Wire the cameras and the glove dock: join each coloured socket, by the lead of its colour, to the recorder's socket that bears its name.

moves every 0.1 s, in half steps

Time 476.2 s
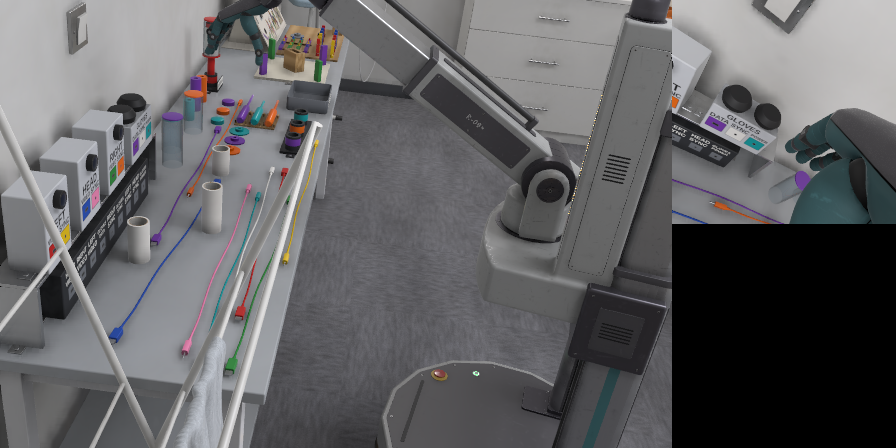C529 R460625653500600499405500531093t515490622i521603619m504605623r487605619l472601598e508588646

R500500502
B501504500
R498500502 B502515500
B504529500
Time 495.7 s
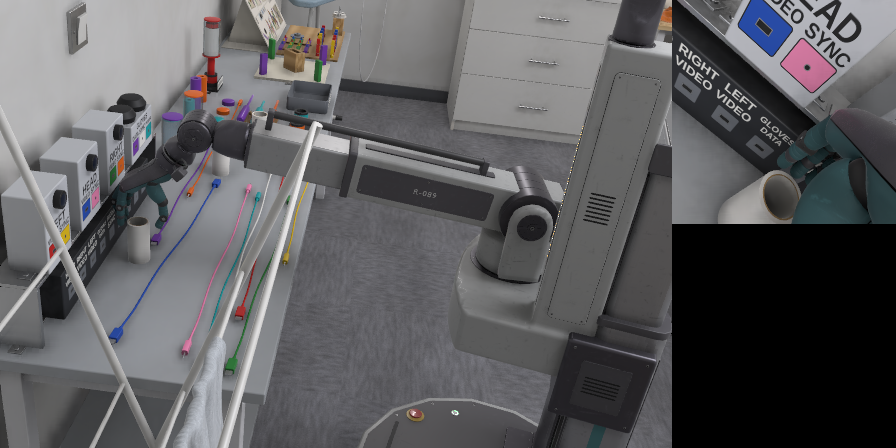C529 R422696593500600500400500507061t515510622i521585623m504585623r488586620l472586605e474649594

R500516502
hold
hold
hold
Rt500502500i500497500m500496500r500498500l500502499
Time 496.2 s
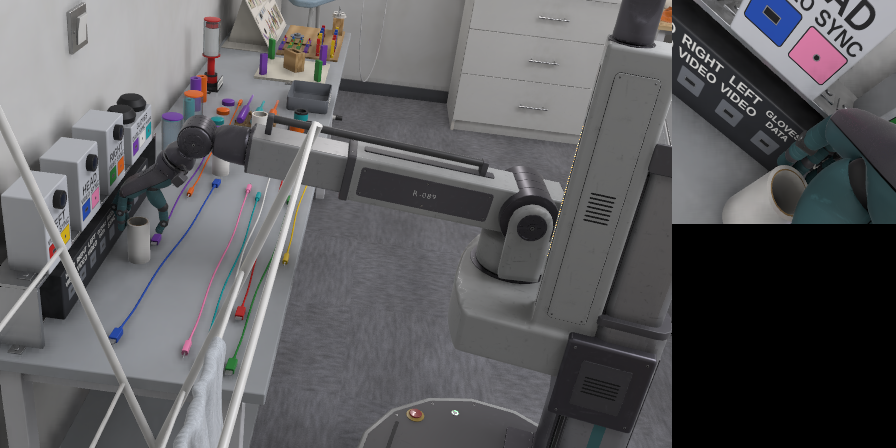C529 R422699593500600500400500507061t515510622i521585623m504585623r488586620l472586605e475651594

Rt500504500i500496500m500495500r500496500l501501500
Ri500496500m500495500l501502500
Rt500504500i500496500m500495500r500496500l500502500
Ri500496500m500494500r500495500l500498501
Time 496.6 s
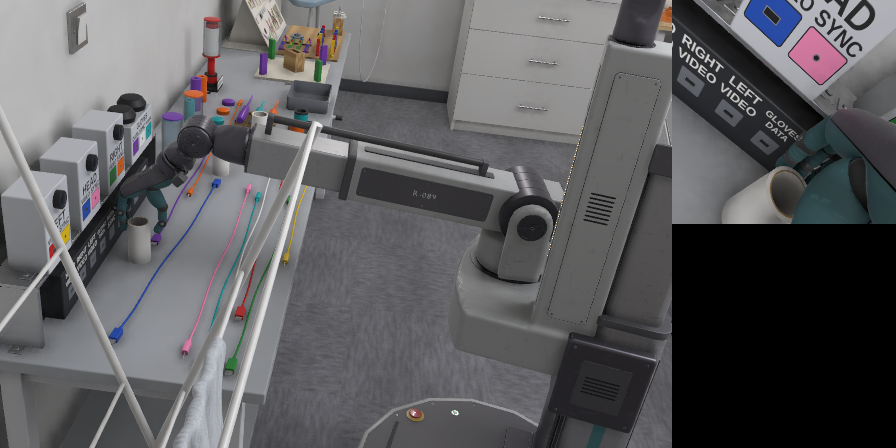C529 R422698593500600500400500507051t516514622i521580623m504579623r488581620l472589604e475651594

Ri500496500m500494500l500496501
Rt499502500i500496500m500494500r500495500
Rt499502500i500495500m500494500r500494500l500497501
Rt500502500i500494500m500494500r500494500l500499500
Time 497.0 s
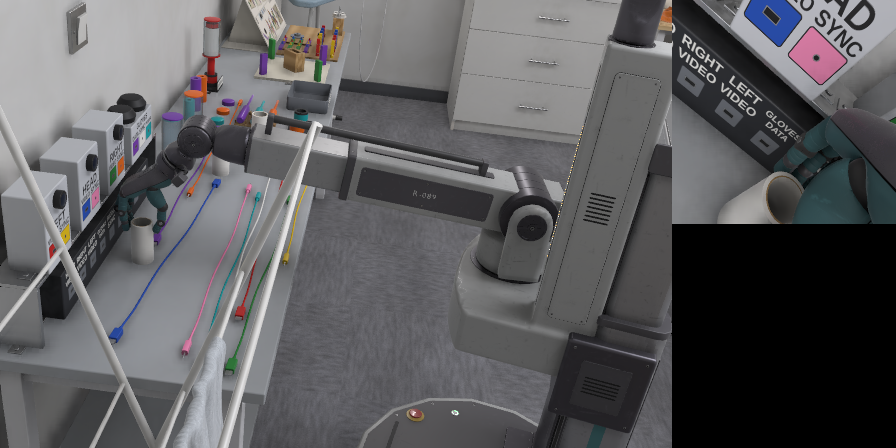C529 R422698593500600500400500507043t515516622i521575623m504573623r488576620l472584606e475651594

Rt500503500i500494500m500497500r500494500
Rt500498500i500494500m500500499r500494500l500497501
Ri500494500r500494500l500496501
Rt500505499i500498499m500496499r500494500l500493501
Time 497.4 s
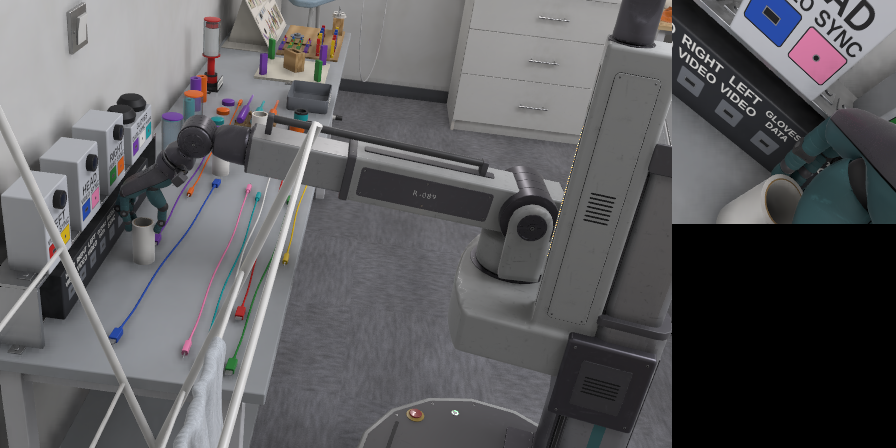C529 R422698593500600500400500507041t515514622i521569623m504571623r488567620l472581607e475651594

Rt501512498i500497499m500495499l500492501
Rt501509499i500499499m500497500l500490501
Rl500490501
Rt500507499i500496499m500497499l500492500
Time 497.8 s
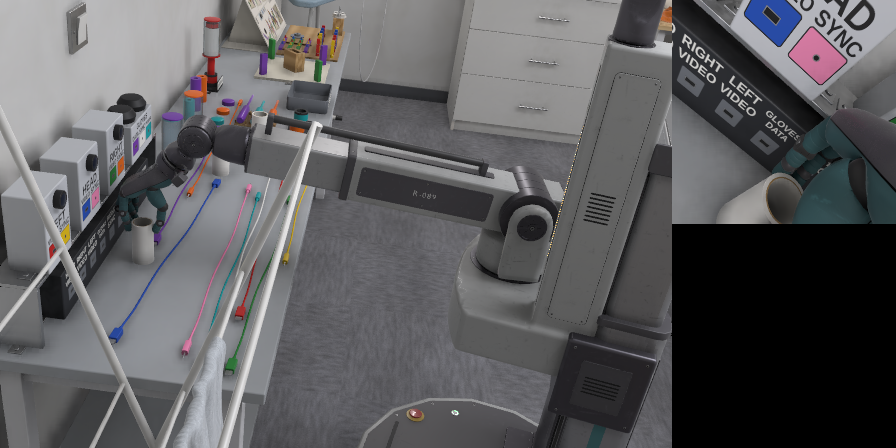C529 R422698593500600500400500507038t515517622i521570623m504570623r488564620l472569608e475651594

Rt500508499m500496499
hold
R498490502t500509499i499496500m500496499
R498472502
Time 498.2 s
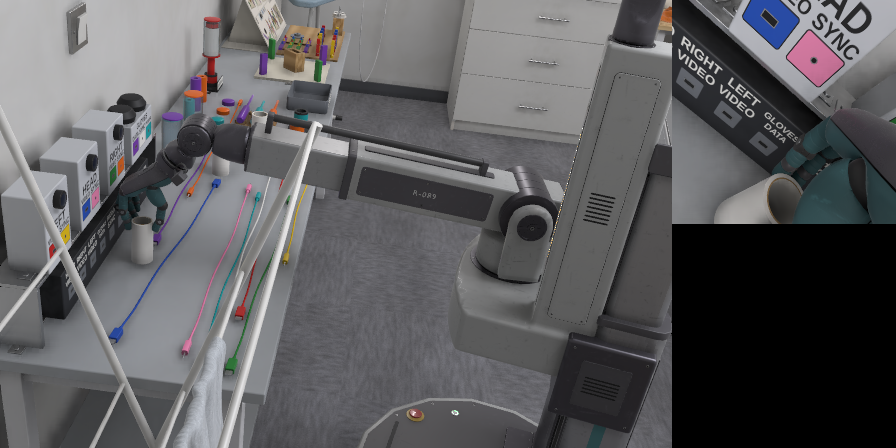C529 R422698593500600500400500507037t515517622i521570623m504570623r488564620l472566608e474651594

R502454498
R504446485
R505456459500498500500
R510478427500496500500
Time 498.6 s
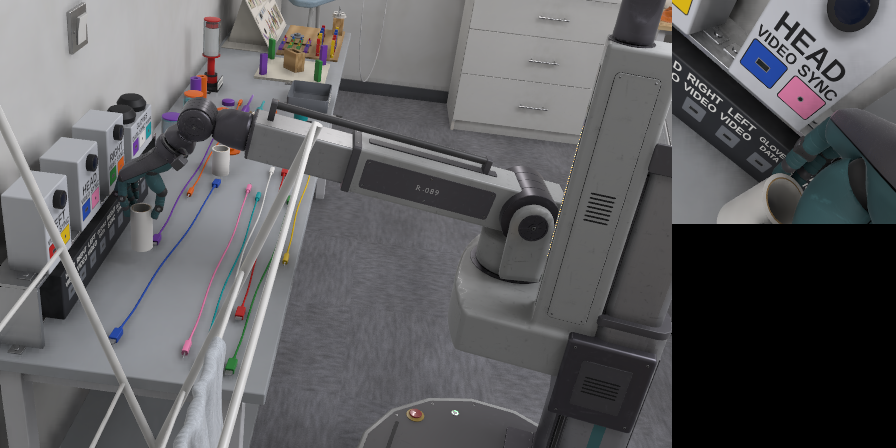C529 R423688586500600500400500506037t515518622i521570623m504570623r488564620l472566608e475642590

R512494403
R513500394500498500500i500495499m500495499
R510500393498496500500t500510498i500494499
R507500395498496500500t500511498
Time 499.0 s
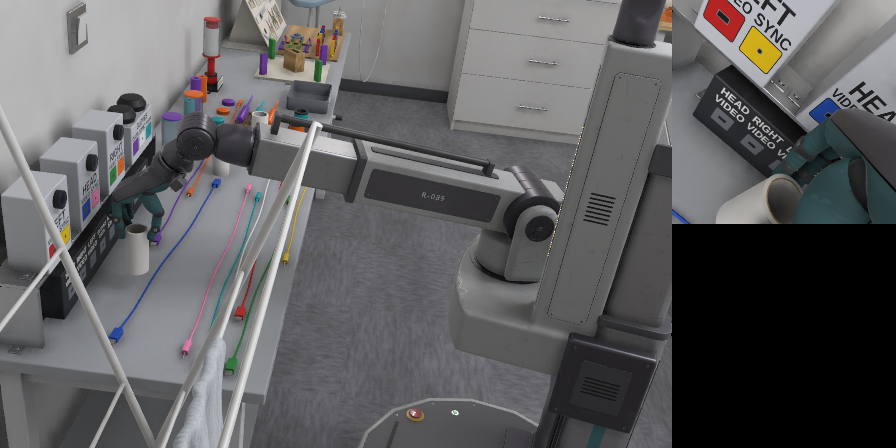C529 R425687563500600500400500504036t515518622i521569623m504569623r488564620l472566608e477642572

R499500395t500512497i500494499
R493500396500496500500
R484500395t501511498m501494498
R477500396498496500500
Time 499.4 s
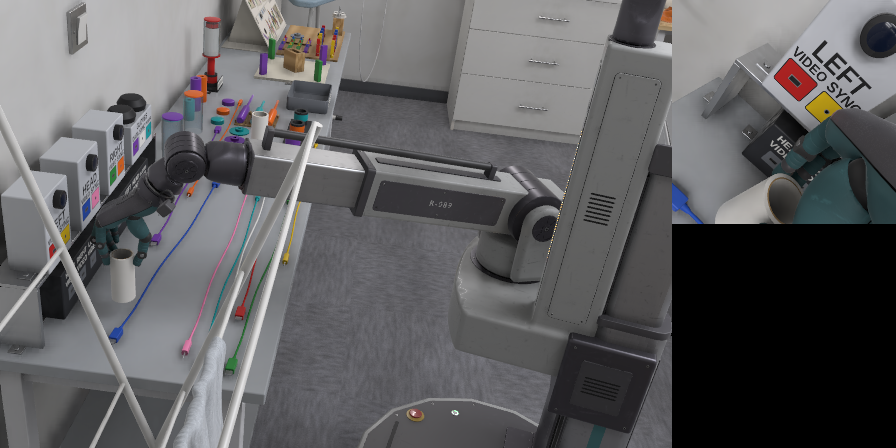C529 R423688541500600500400500501036t515519622i521569623m504569623r488564620l472566608e475642553

R471500397
R469500400498498500500
R468502406500496500500
R470506416
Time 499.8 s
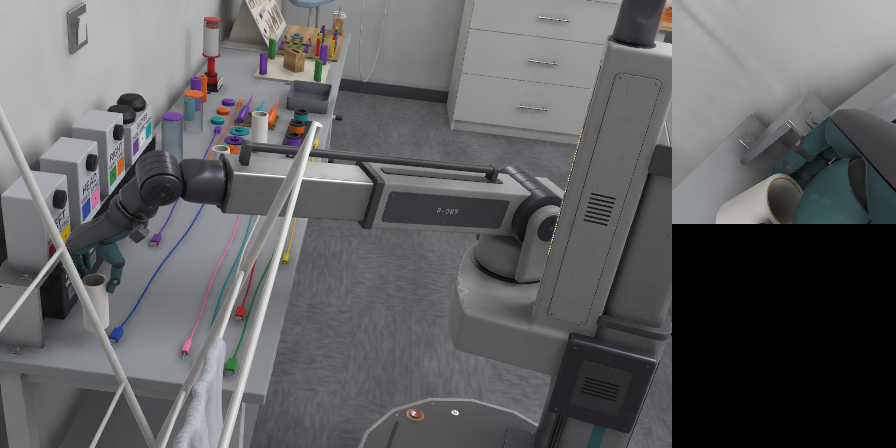C529 R417688522500600500400500499036t515518622i521569623m504569623r488564620l472566608e468642535

R477520437
R488536467
R496540490
R498534500
